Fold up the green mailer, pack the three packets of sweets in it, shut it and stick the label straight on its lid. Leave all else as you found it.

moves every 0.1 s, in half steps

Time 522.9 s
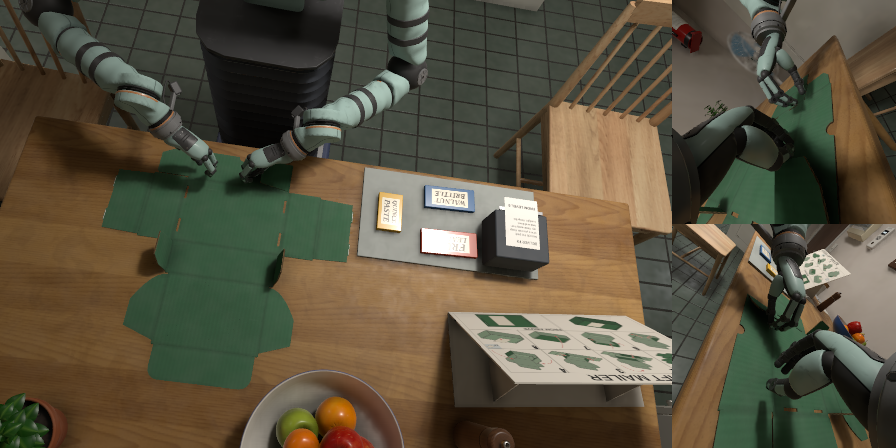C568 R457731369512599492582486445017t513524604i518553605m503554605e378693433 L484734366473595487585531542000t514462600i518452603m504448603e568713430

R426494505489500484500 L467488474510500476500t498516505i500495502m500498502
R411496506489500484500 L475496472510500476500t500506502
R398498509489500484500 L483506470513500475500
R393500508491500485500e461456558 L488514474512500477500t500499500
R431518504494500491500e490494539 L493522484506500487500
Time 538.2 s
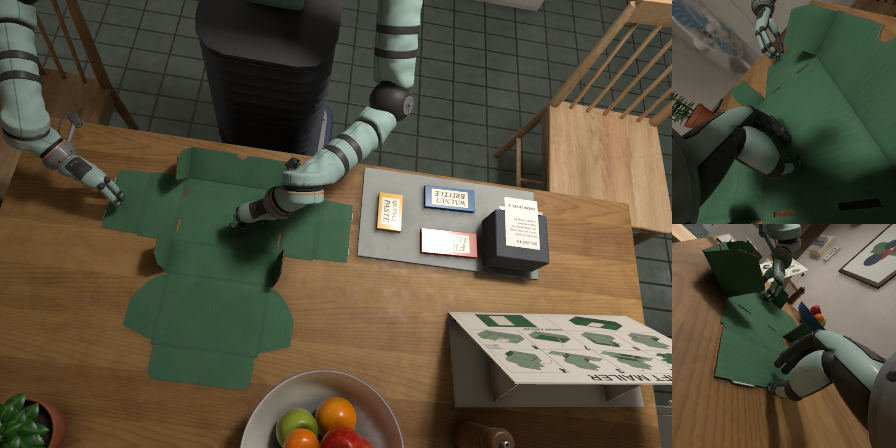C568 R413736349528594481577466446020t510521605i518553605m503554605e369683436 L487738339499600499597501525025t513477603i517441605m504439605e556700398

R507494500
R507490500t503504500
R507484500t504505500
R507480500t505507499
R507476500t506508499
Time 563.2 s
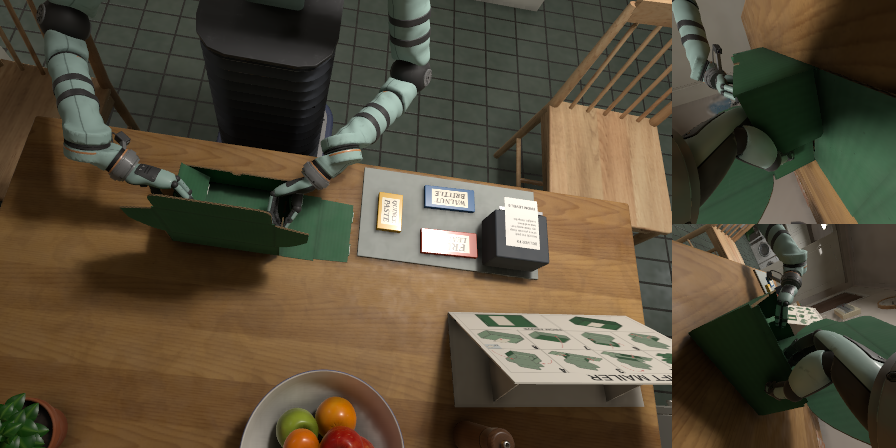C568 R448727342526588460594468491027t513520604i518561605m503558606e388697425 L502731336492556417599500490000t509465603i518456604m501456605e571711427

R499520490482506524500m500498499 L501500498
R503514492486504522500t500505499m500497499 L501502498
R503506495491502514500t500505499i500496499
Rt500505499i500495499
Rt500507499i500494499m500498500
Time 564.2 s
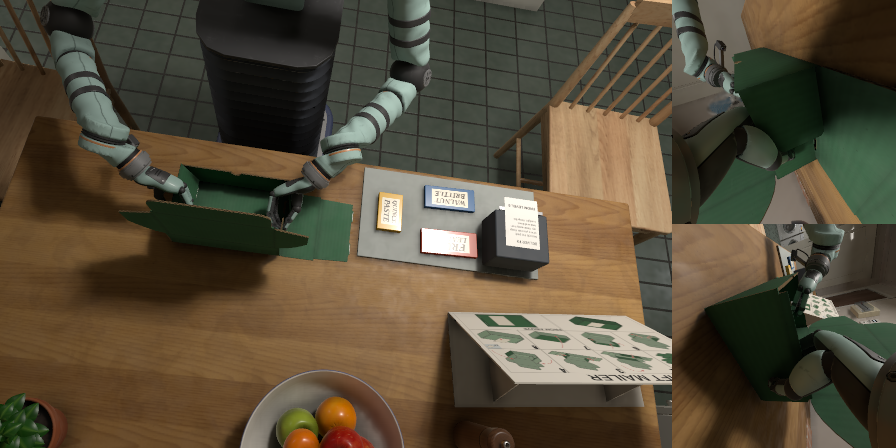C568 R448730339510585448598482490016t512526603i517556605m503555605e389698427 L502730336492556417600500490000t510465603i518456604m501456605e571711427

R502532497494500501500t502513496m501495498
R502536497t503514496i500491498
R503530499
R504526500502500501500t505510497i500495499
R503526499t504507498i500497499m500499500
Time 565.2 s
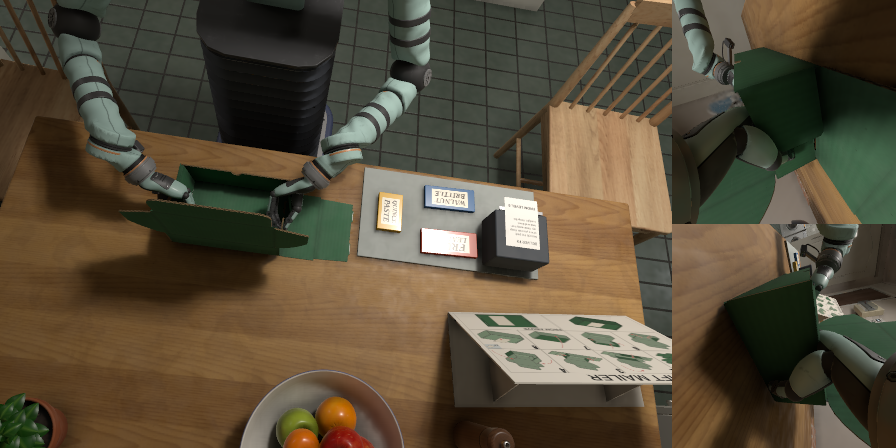C568 R448736339509585448598484489018t510523604i518554605m504554605e391700427 L503730336492556417600500490000t510465603i517456604m506456605e571711427

Rt503500500i500502501m500502501
R498516499t503501500i500498501m500497501
R498510499t502501500i500496500
R498504499i500494500m500495500
R498500499i500494500m500499500
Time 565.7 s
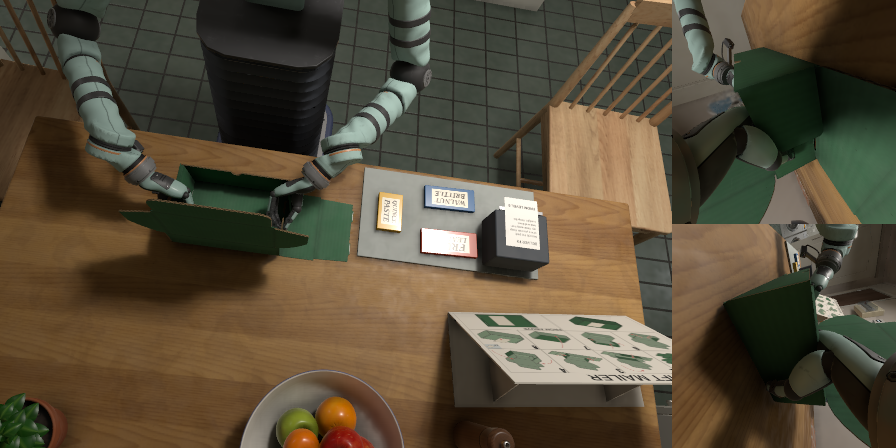C568 R448736339509585448598484490017t512522605i518552606m504552606e391700427 L503730336492556417600500490000t510465603i517456604m505456605e571711427

R498498499t501504499i500498499m500498499
Rt502518495i499491496m500494497
Rt503530488i499483492m500490495
R500500500t504535483i499480490m500488494
Rm500490495
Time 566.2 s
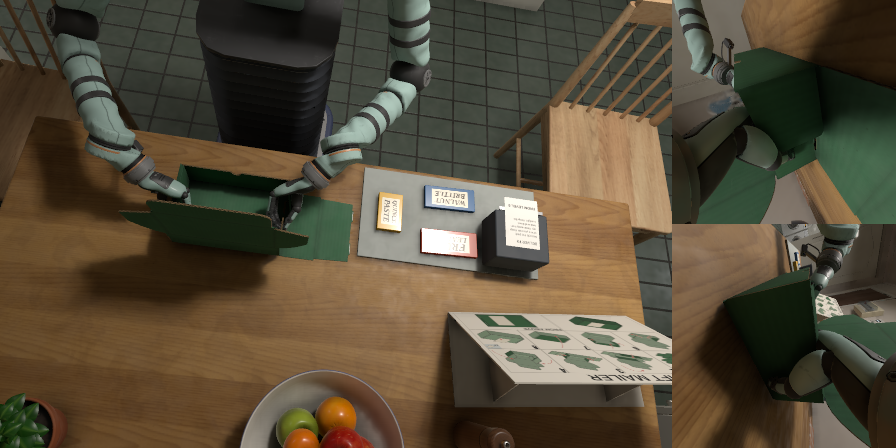C568 R448736339508584447598484489004t513527604i517543602m504545603e390700428 L502730336492556417600500490000t510465603i517456604m505456605e571711427

R502498501t504534483i499488494
R502498501497498498500
Rt504533482
Rm500493497 Lt507471483m499514492
hold
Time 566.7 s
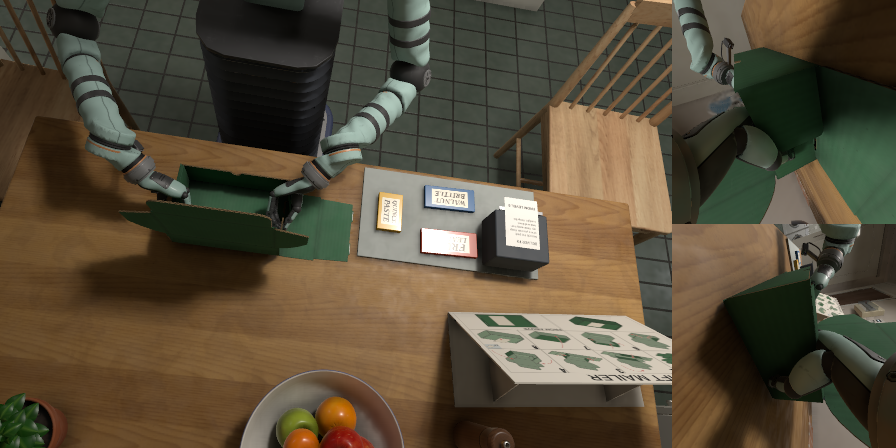C568 R447735339507584446598485489004t513527604i520543603m503545603e390700428 L502730336492556417600500490000t510465603i517456604m504456605e571711427

hold
Lm501512494
hold
Lt508471483m502510495
Lm503508496
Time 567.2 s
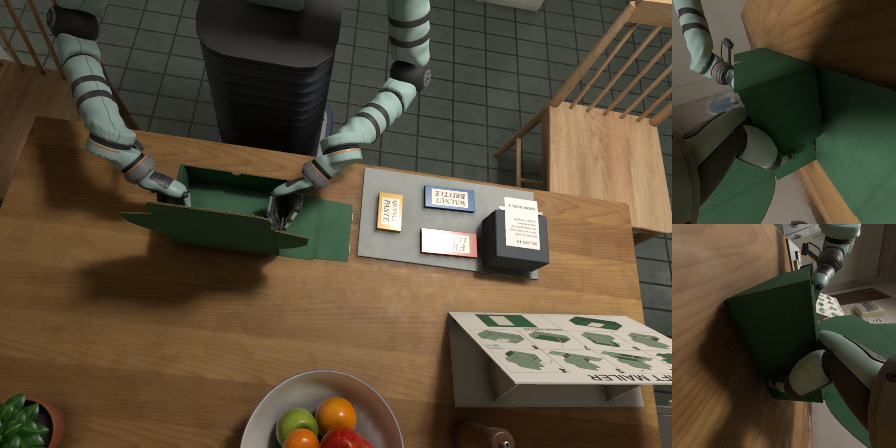C568 R447735339507584446598485489004t513527604i520543603m503545603e390700428 L502730336492556417600500490000t509465603i517456604m502456605e571711427

R503502502m501492496
R503506502 Lm502511494
R502512501
R502516501 Lm500514492
R502518501t504533483i496487492m501493496 Li499516492m498517489
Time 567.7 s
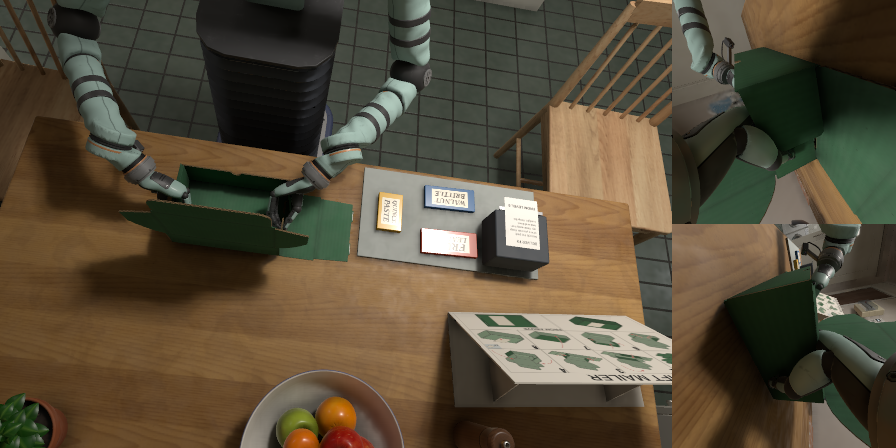C568 R448736339507584447598485489004t512527604i520542603m503544603e391700428 L503730336492556417600500490000t510465603i518456604m506456605e571711427

R502520501
Rt503523491i497491495m501496498 Lm500514492
R502520501t501506499i500498500m500499500 Li499516491m501511494
Rt501499500i501501500m500501500
Rt501499500i502501500m499502500 Lm502509495
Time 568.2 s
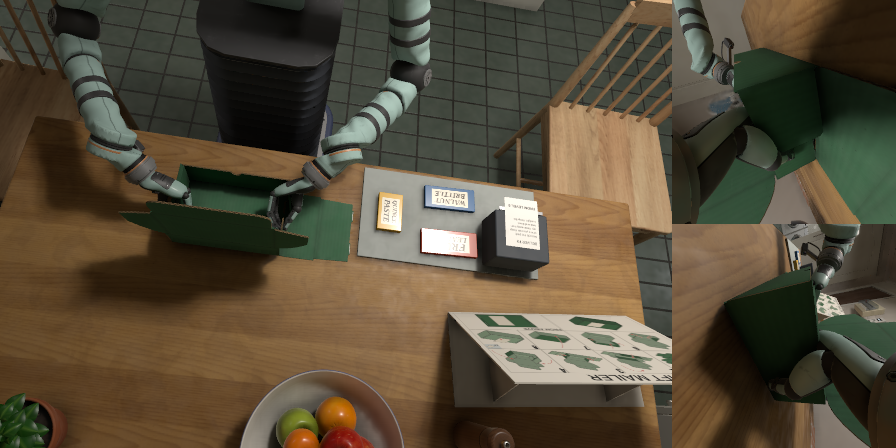C568 R448736339508585448598484489007t511524604i519543603m503545603e391700428 L503730336492556417600500490000t509465603i518456604m501456605e571711427

Rt501499499i502502500m500503500 Li498515492m503508496
Rt501499499i501503500m500503500
R498518499t502498500i501507501m500506501 Li498514493m502511494
Ri500508502m500507502 Lt507472484i497513493m501513493
Rt502500501i499508502 Li498514493m500514492
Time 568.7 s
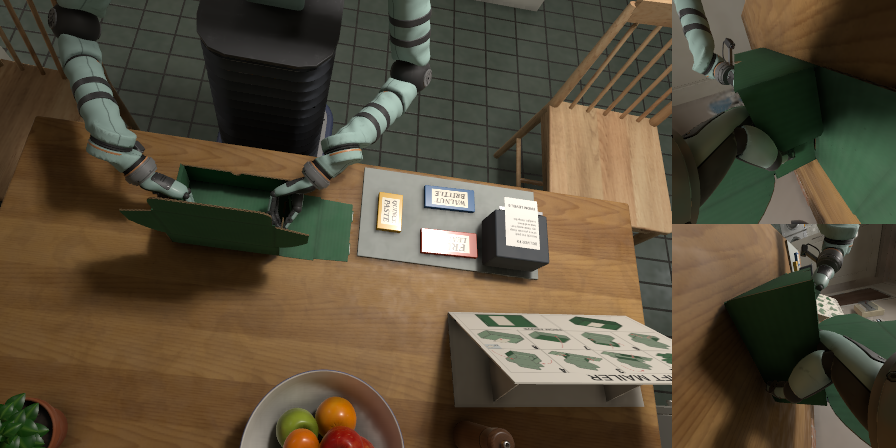C568 R448736339508585448598484489018t512521604i521551604m503553604e391700427 L503730336492556417600500490000t510465603i520455604m505455605e571711427

R497514501m500504501 Lm499516490
R497510501t500501500i498503500 Li497512494m500514492
Rt500501500i498502500 Li500518490m501512493
Rm501501500
Rt500501500i499501501 Li498515492
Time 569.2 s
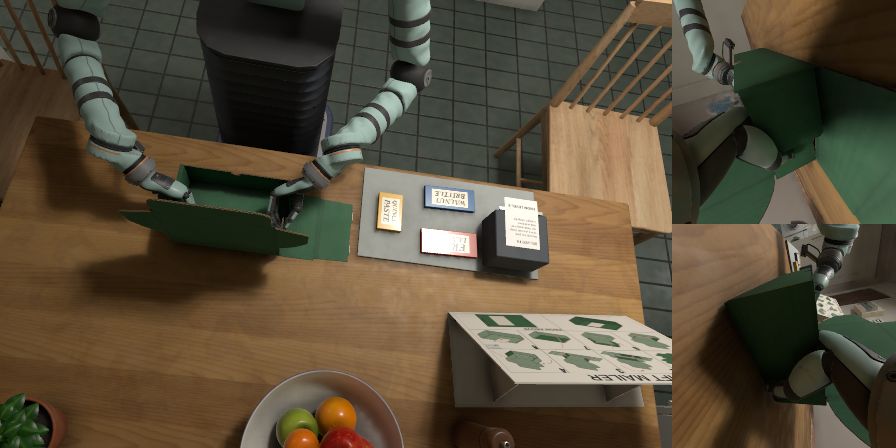C568 R448736339508585447598484490021t513521605i518555605m503556605e391700427 L503730336492556417600500490000t509465603i518456604m502456605e571711427

Lm502510495
R497508501t500497500i500505500m500505500
R497500501t500495500i500505500
R497494501 Li498514493m501513492
R498490499t500498500
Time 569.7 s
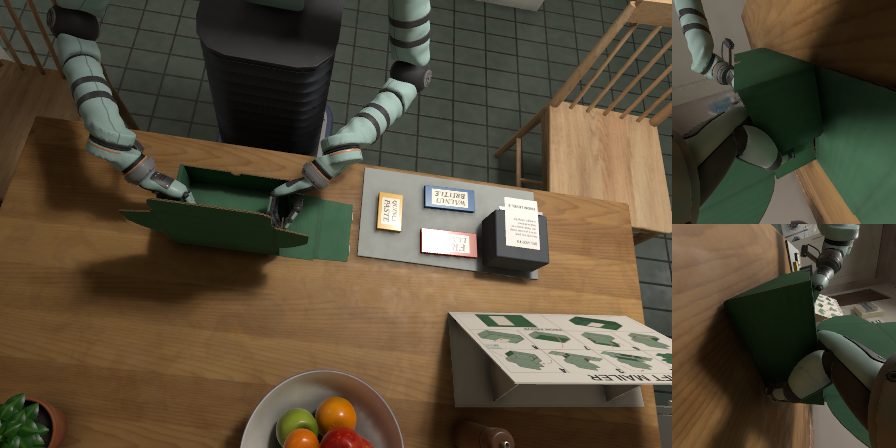C568 R448736339508584447598484490030t513517605i518560605m504560605e390700428 L503730336492556417600500490000t510465603i518455604m503455605e571711427

R497478505 Lt505481491i499509496m500509495
R493448519t500501500 Lt501495498i500502499m502503499
R494424529503504499500 Lt501501500i500499500m502499500
R506420528518518502500 Lt501501500i500499500m502498500
R523432519528532504500e497480467 L502492501503498502500m501499500e493502500
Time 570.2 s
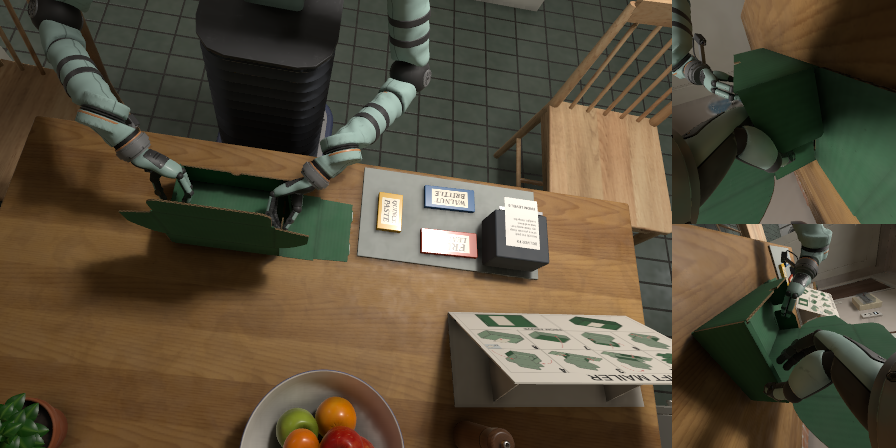C568 R448720344503588453597486479030t513518605i518560605m504561605e384695428 L502730336492556418600500491001t509467603i519454604m504454605e571711427

R539460513532536506500e523494456 L503462507514494509500t501500500i500499500m501499500e490502496
R552486507530536505500 L503438514525492513500t501505500i500495500m501494500e493500489
R564504500527534503500 L504436517528490515500t502507501i500493501m500492500
R569522496520530498500 L511444516530488516500t502507501i499495501
R564548496510522492500 L534454514530490516500t502504501m499497500
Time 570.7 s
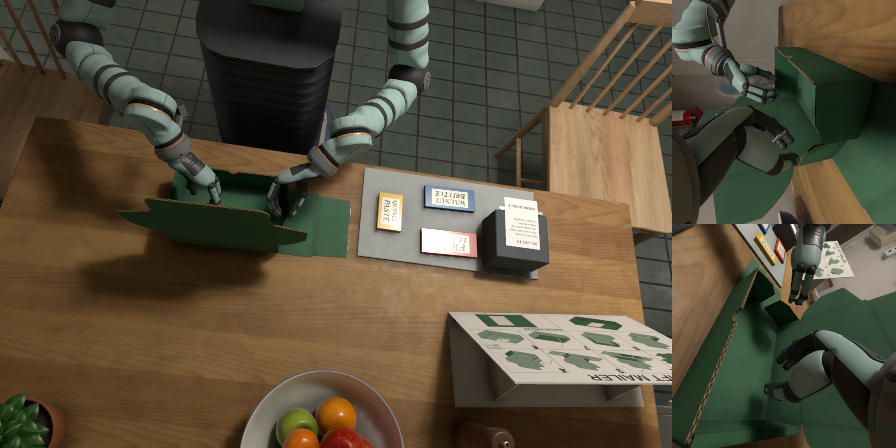C568 R463721345490597476585496448030t513518605i518561605m504561605e396697416 L505717340490573433599514501015t512474604i518447605m504446605e570711424

R550566496503514488500 L555464511528490515500i499499500m499500500
R527566498 L565476506528490515500e541482495
R508558503498502496500 L567490499530490516500
R501546503 L567504495530490516500
R497532501 L569514492528488515500
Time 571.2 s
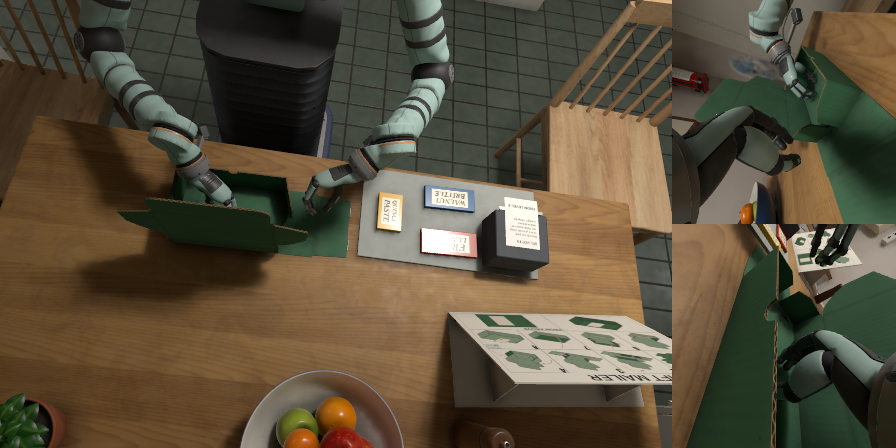C568 R468737344494597477583492444030t513518605i518561605m504561605e404703421 L523714341483587454595527517016t512475604i518447605m503446605e582706423

R499514502 L567522491529488514500
L565528491531490515500e523486501
R496510500 L556532490530490516500
R496510500500500500500 L544538490528490515500
Rt502499500 L532548487529490514500
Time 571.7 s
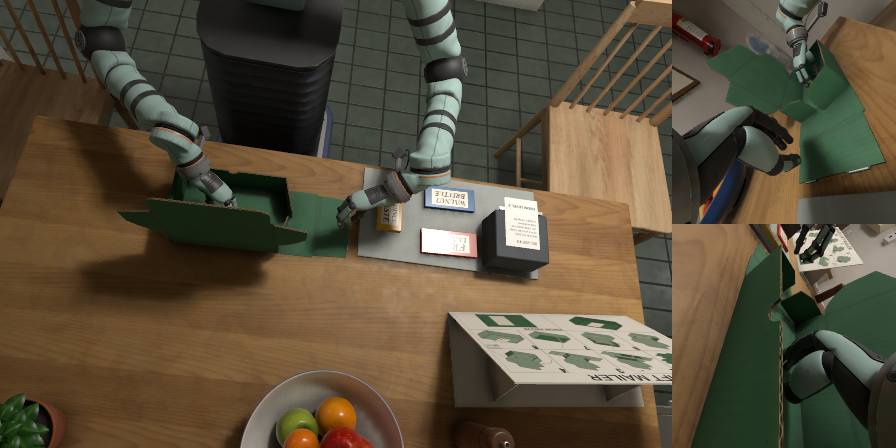C568 R468737345493597477583493444029t511519604i518561605m504561605e404703421 L538724339473594478588534534016t512475604i518447605m503446605e588702424

L519554488526490512500
Rt503499501 L509554494513494506500
Rt503499501 L501546498
L497532501
L497518501
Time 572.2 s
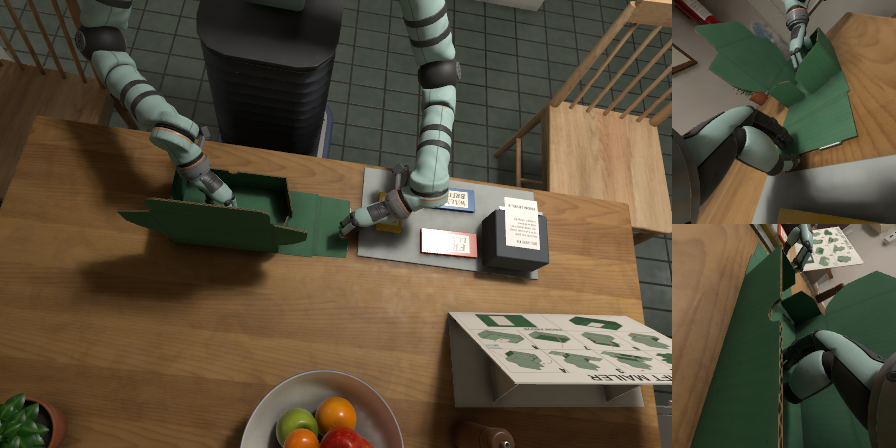C568 R468737345493597477583493444029t512519604i518561605m504561605e404703421 L540737338469594485585534540016t512475604i518447605m503446605e585704422

Rt504498501
hold
hold
L487498509500498500500t500501501
Rt504498501 L477498514500496500500
L479496511
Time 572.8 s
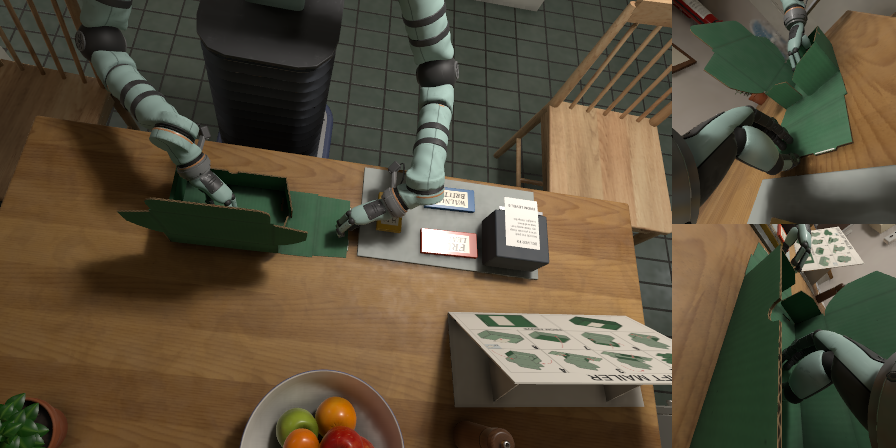C568 R468737345493597477583493444029t512519604i518561605m504561605e404703421 L537737339470594484584534542015t512474604i518447605m503446605e584705424

Rt505498501 L485496505t501502501
L489496503
L492494502t505499500
Rt505498501 L494490501t506497499
L494486501
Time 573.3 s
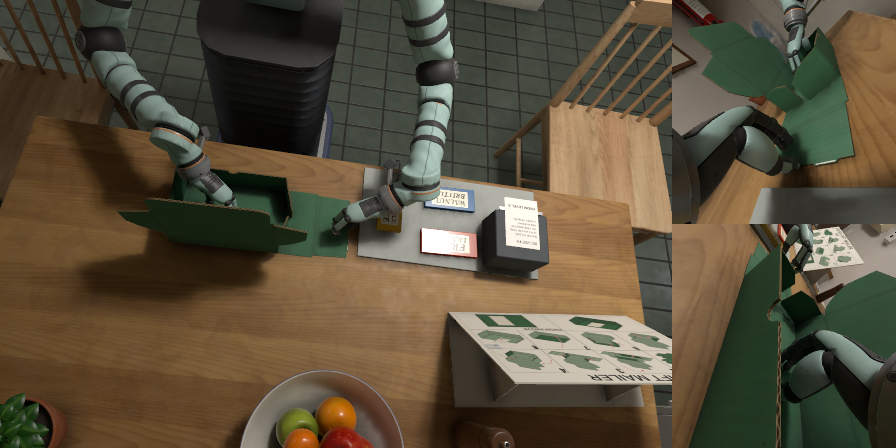C568 R468737344493597477583493444030t512518604i518561605m504561605e404703420 L536736340470594484584534542020t510479605i518447605m503446605e584705424

Rt505498501 L494480501t506494499e498500499
L492476502t506493499
Rt506498501 L490474501t507492499
L487472501502498501500t507491498
L485470502t507490498
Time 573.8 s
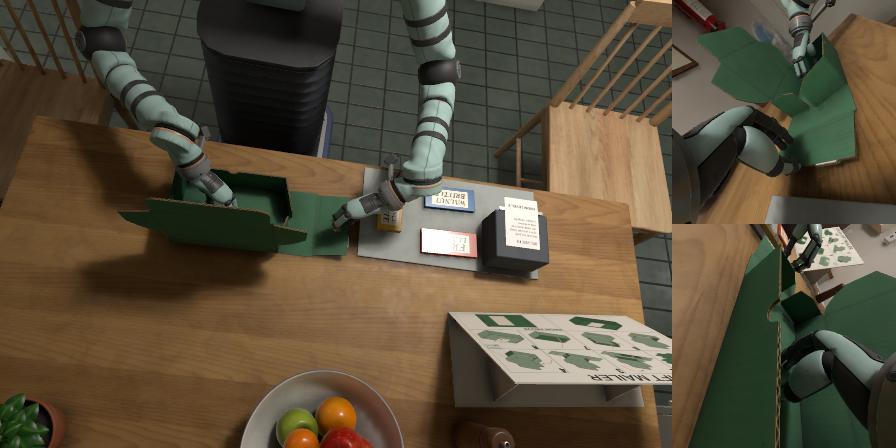C568 R469737344493597477583493444030t512518605i518561605m504561605e404703421 L535730340470594484584534542021t510480605i518447605m503446605e585704424

L479470503t508488498
L472472503t508488497
L466474502t508487497
L461474502t502496499
L460476503t496504501
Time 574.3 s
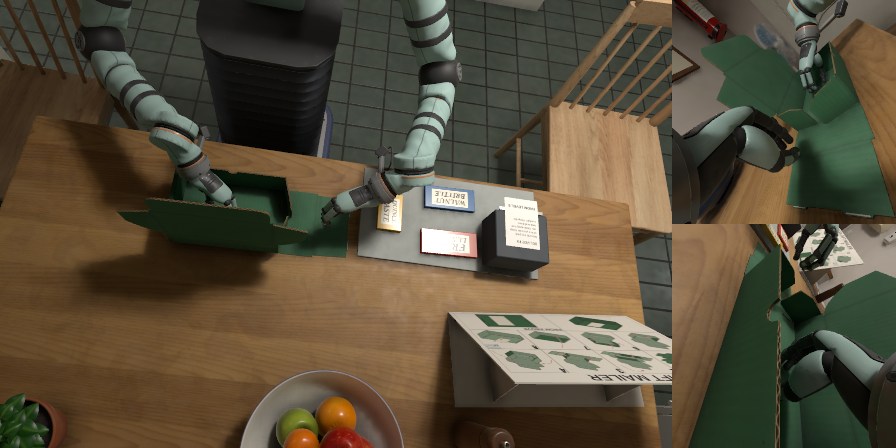C568 R468737345493597477583493444029t512519605i518561605m504561605e404703421 L527723340470594485584534543009t518469603i518447605m503446605e585703421

Rt506497500 L458482502t495506502
L467486500500502500500t496507501i500497500m500498500
L515484498500512500500t498505501e509490486
L564488496499522502500t499504500m500497500e532476487
Rt506497501 L579522495499530502500t500504500i500497500m500496500e526478488
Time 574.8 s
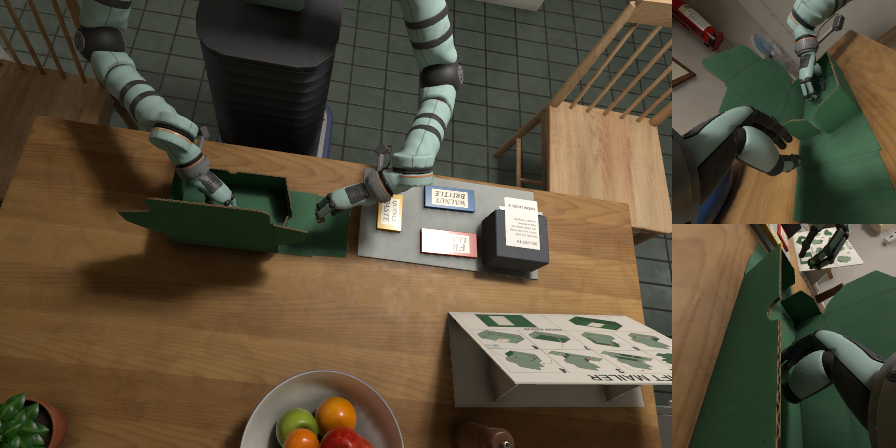C568 R468737344493597477583493444030t512518604i518561605m504561605e404703420 L528719340468594487587534535020t513477604i518444605m503444605e587701418

L569558496500532504500m500497500
Rt507497501 L537568497498532506500
L509560501498528506500t500501500
Rt507498501 L499534502500516504500
L497510501500506500500
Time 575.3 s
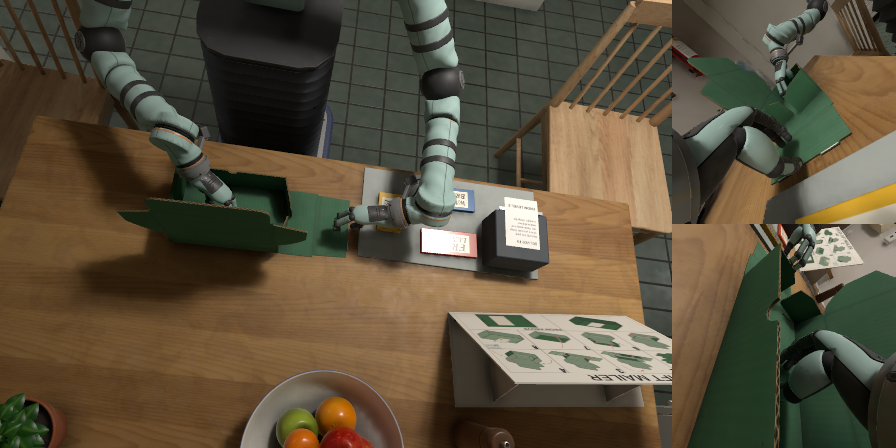C568 R468737344493597477583493444030t513518604i518561605m504561605e404703420 L537734340461592495591540511025t513480604i518442605m503441605e584700413

hold
hold
L502498501501486498500t500497500i500501500m500503500
L503498502502474497500t500495500i500504500m500505500
L502498504500470496500
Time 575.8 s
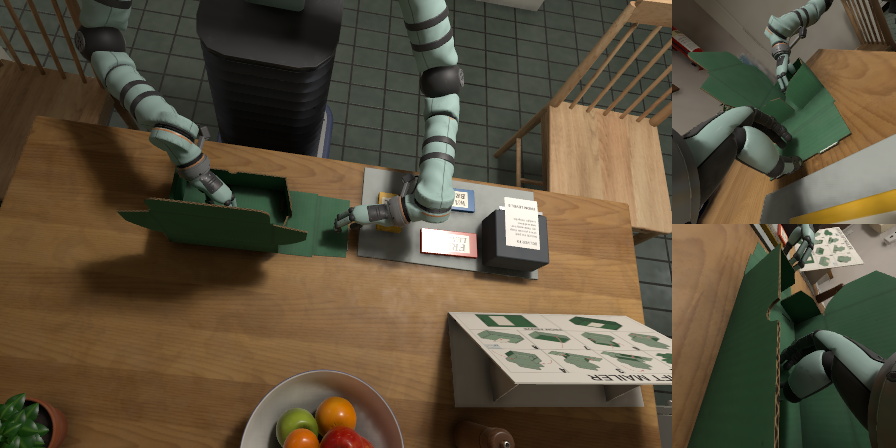C568 R468737344493597477583493444030t513518605i518561605m504561605e404703420 L538735340463593493590538520022t513478604i518443605m503444605e585701416

L501500503500470496500t500499500i500501500m500501500
L502500501502470494500t500494498i500503499m500503499
L502500501502472494500t500499500i500501500m500501500
Rt507498500 L502506501501482498500t500496499i500502500m500502499
L499512502t501491498i500506499m500503499
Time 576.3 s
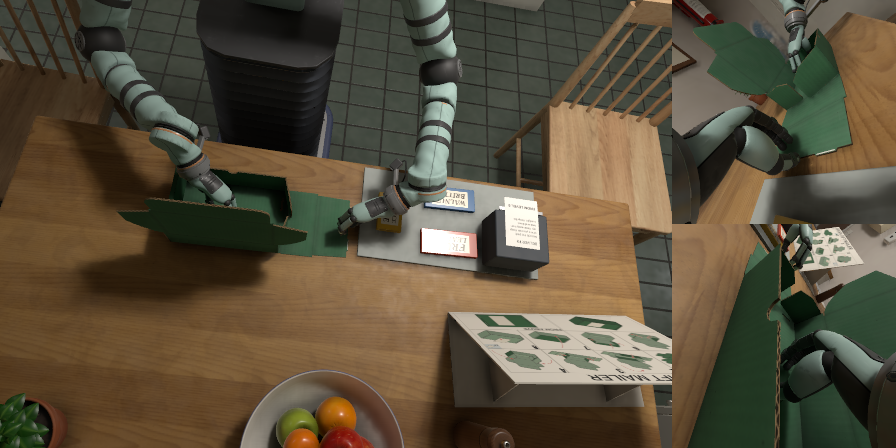C568 R468737344493597477583493444030t513518605i518561605m504561605e404703420 L539736340470594485584534542014t513473604i518446605m503447605e586704425

Lt500502501i500500501m500499501
Lm500498501
L500498500i500497501
hold
Rt507498501 L499498502
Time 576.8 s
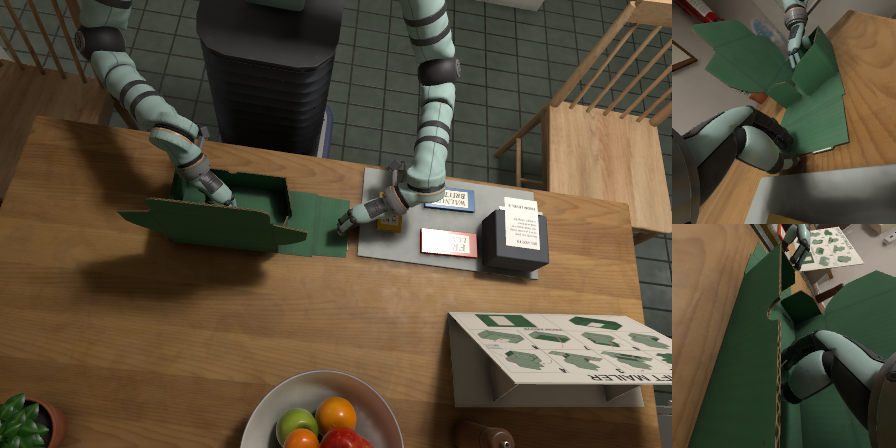C568 R468737344493597477583493444030t513518604i518561605m504561605e404703420 L539737340470594485584534543015t513473604i518447605m503446605e585705425

L492498502
L483498501t500502500
L481496500t500502500
L485496502
Rt507498501 L489496503
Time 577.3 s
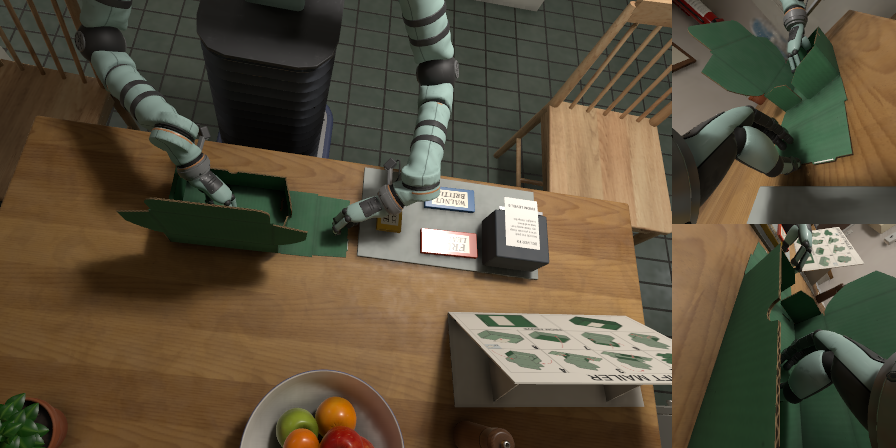C568 R468737344493597477583493444030t513518604i518561605m504561605e404703420 L536736340470594485584534543020t510479605i518447605m503446605e584705425

L493494500
L494490501t504495500
L494484501t504494499
L494480501t505493499e498502499
L492478502t505492499
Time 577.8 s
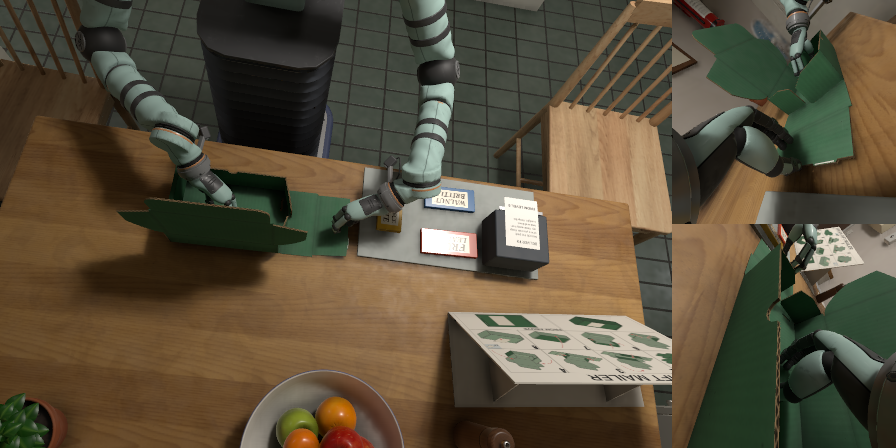C568 R468737344493597477583493444030t512518605i518561605m504561605e404703420 L535733340470594485584534543021t510480605i518447605m503446605e585705424

L489476503t506491499
L487472501t506490498
L483472501t507489498
Rt508499501 L477472502t507488498
L472472503t507487497
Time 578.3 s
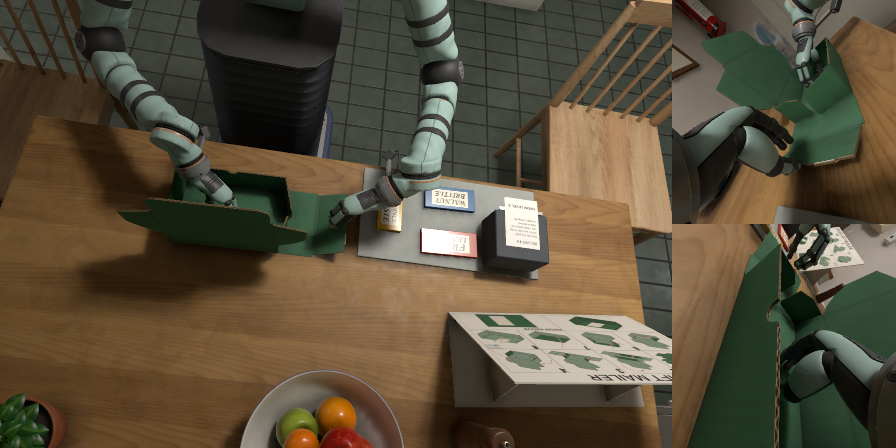C568 R468737344493597477583493444031t512517605i518561605m504561605e404703420 L532726340470594485584533543021t510480605i518447605m503446605e586703423

L467474503t508486497
L458476502t509485497
Rt508500500 L451482502t509485497
L447490505t509485496
L458496502499502502500t507492497i500497500m500498500
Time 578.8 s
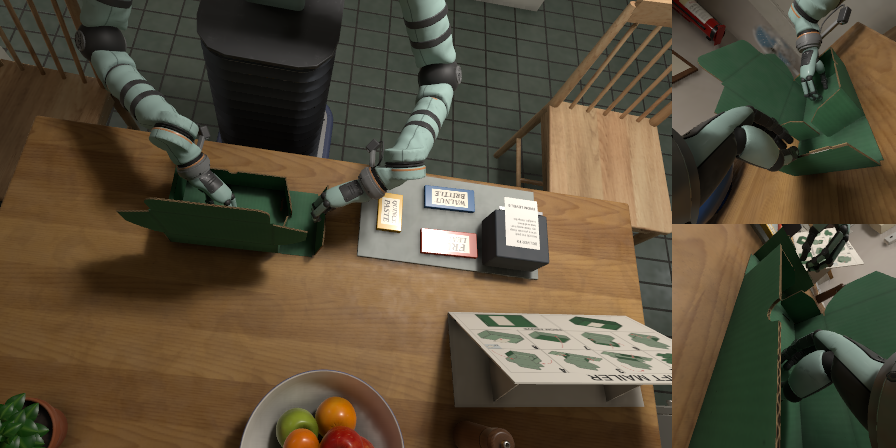C568 R468737345493597477583493444029t513519605i518561605m504561605e404703420 L522720341471594485584533542007t518465602i518446605m503446605e584703420

L511490497499512502500t502502500e504492493
L564490496501522503500t496510503i500498500e528474489
Rt507498500 L580522494501528503500t494514503i500497500m500497500e525478490
L567556495500530504500
Rt507498500 L537568497498532506500t497507501
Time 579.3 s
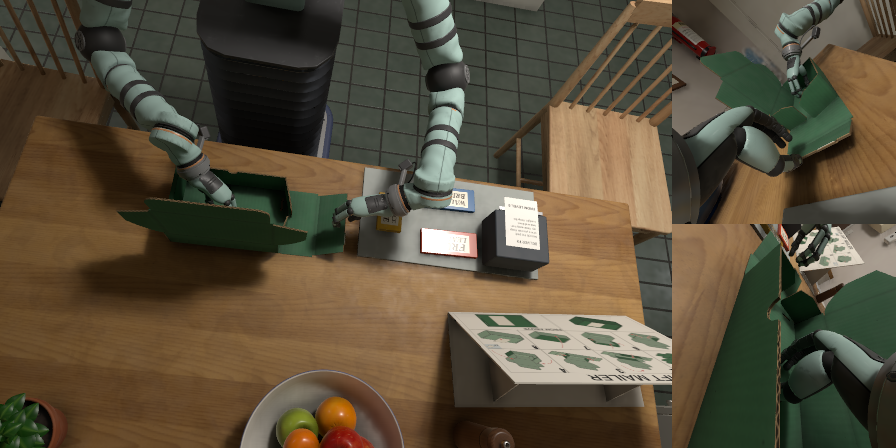C568 R468737344493597477583493444030t513518604i518561605m504561605e404703420 L537728340465593492591536522023t514478604i518442605m503442605e588700417

L510560499498530506500
L499534502498518503500
hold
Rt507499501
L499498502
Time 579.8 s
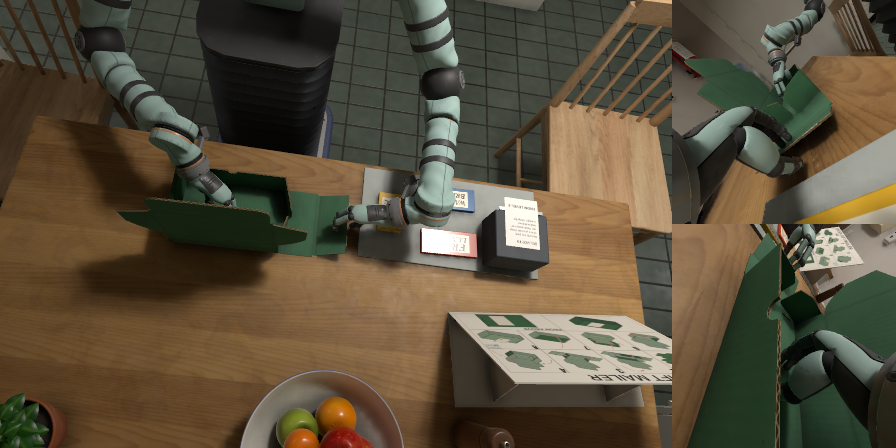C568 R468737344493597477583493444030t513518604i518561605m504561605e404703420 L537734340462592495592539511026t513480605i518442605m503442606e585700413

hold
hold
L478496501501512503500t500499500i500501500m500501500
L458492502501522503500t500495500i500503500m500503500
Rt507498501 L460482503501522503500t500494499i500503499m500502499
L470474502500518504500t501485496i500508498m500504498
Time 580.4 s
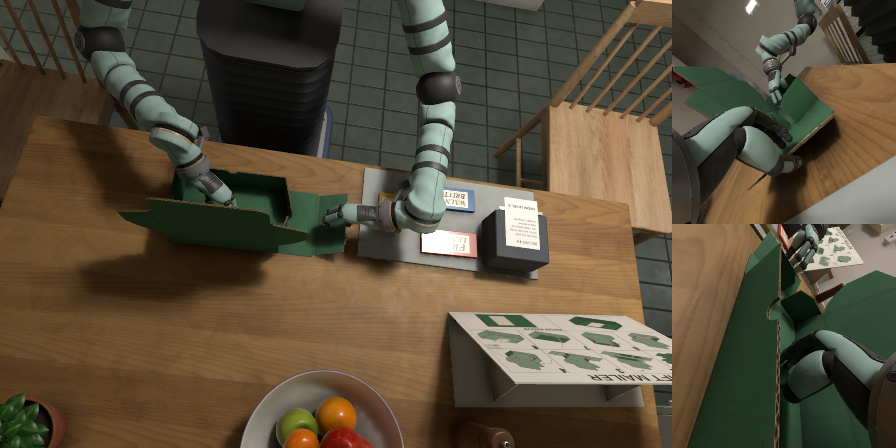C568 R468737344493597477583493444030t513518604i518561605m504561605e404703420 L531733341459591500591541500020t513477605i518444605m503444605e582698408

L481476500501512503500t502477491i499514495m500507497
L490484501t503470485i499519492m500510496
L494490501500500500500
Lt503480489i500516493m501507498
hold
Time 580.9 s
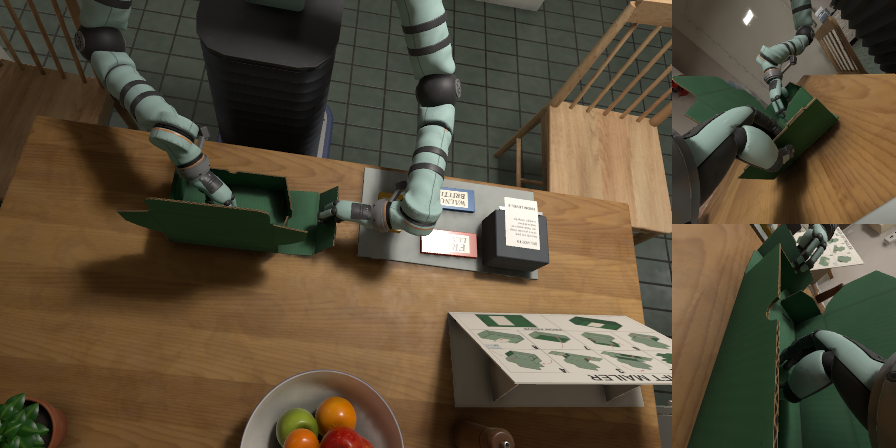C568 R468737344493597477583493444030t513518604i518561605m504561605e404703420 L528729341458591503591542495000t513462600i516452603m503451602e581697406

Lt503480489i500517492
Lt503478488i500518492m500507497
L497496501499500497500m500508497
L485492502498500485500
L472486503499500471500t503477487i497519491m500508497
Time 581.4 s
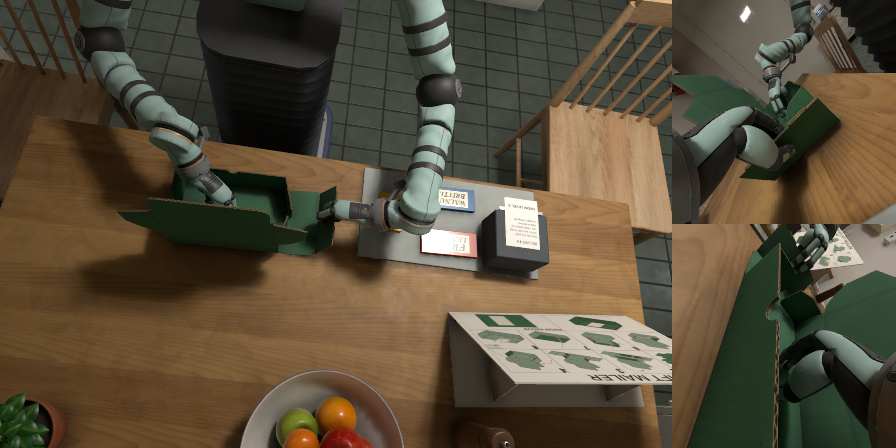C568 R468737344493597477583493444030t513518605i518561605m504561605e404703420 L527729341463593502593537495000t514462601i519453604m504452603e581697406

L465478504498500466500
L463472503497500467500
Rt506499501 L467464503499500476500
L470456502500500481500
L467454503500500486500
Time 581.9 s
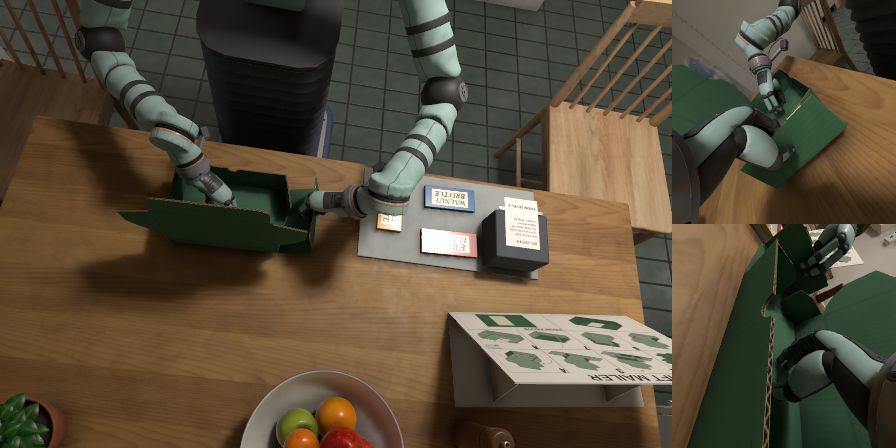C568 R468737344493597477583493444030t513518605i518561605m504561605e404703420 L519721341489599501599511495000t514461601i519453604m504452604e582691399

L460454503499500487500
L453458503500500486500e475480465
L446464504500500486500i498520489m500509495
Rt506499500 L440470505499502483500
L440476505499502483500
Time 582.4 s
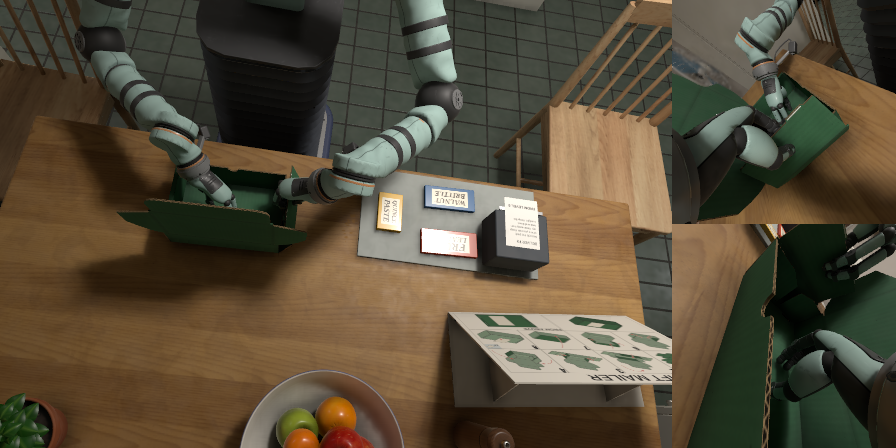C568 R468737344493597477583493444030t513518605i518561605m504561605e404703421 L506712342504600500600496494000t514461601i517453604m503452604e575685389

L463486503499500490500
L487490501
Rt506498500 L499492502500500500500
hold
hold
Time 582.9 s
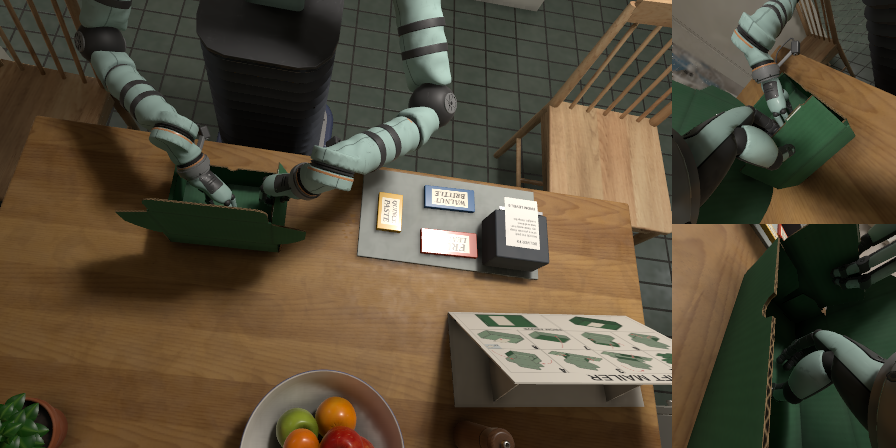C568 R468737344493597477583493444030t513518604i518561605m504561605e404703420 L501710342509600500599491494000t514461601i517453604m503452604e572683386

Rt506499501 L515500498499500509500t503484492i500515493m501507497
L534502498500500519500t501495498i500504498m500502499
L544500497501500524500t500501500i499499500m500499500
Rt505498501 L549500498502500527500i498498500m499498500
L549496498502500527500t499501500i499499500m500498500
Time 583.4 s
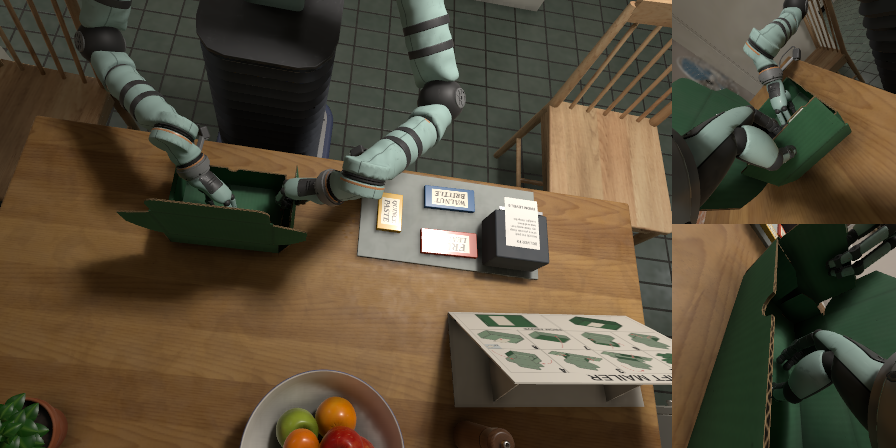C568 R468737344493597477583493444030t513518604i518561605m504561605e404703421 L510711342491600500599509494001t514464602i517450605m503450605e579687393

L546490498502500527500t499502500i500498500m500498500
L553468498496498528500t499509501i500494500m500494500e529512533
L562450499492498531500t499518502i500487500m500488500e534508536
L577476499494498529500t500518502i500487500m500488500e532510539
L585516497497498527500t500513502i500492501m500492501
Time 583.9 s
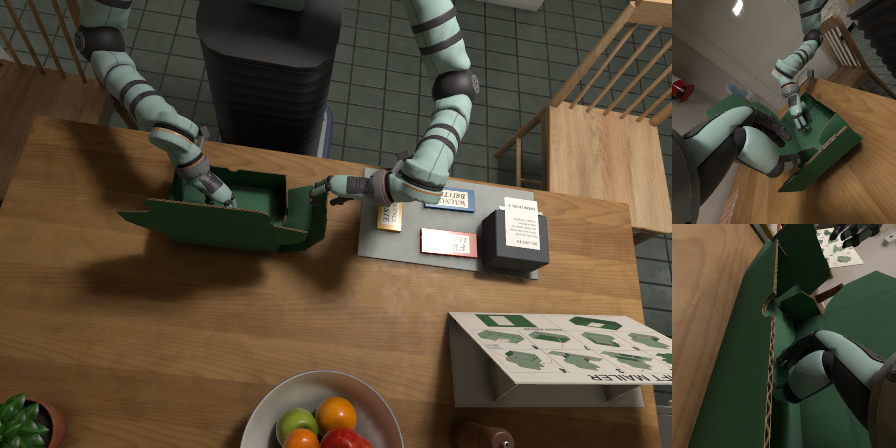C568 R468737344493597477583493444030t513518604i518561605m504561605e404703421 L526704341464593496593536495027t513478604i517439605m503439605e588690403

L577548494498498525500t500507501
L559566497498498522500i500499500
Rt505499501 L522576499499500516500t500502500
L485574502499500509500
L451542502495496504500
